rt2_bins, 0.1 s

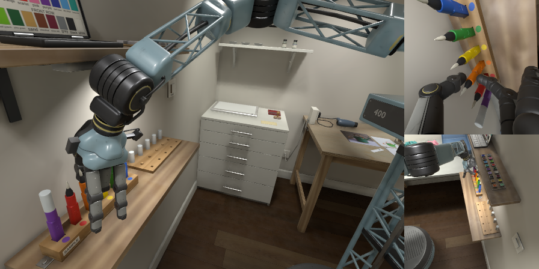R 902 42 117, 44 -13 -89, -67 62 -42, 21, tips 0 -24 176, 30 116 165, 0 21 177, -30 117 163. Base. Camera 644 451 443, -3 -91 -41, -100 0 7

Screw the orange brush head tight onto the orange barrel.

0 128 128 128 114 133 156 215 128 128 128 128 128 128 128 129 128 128 128 128 128 128 128
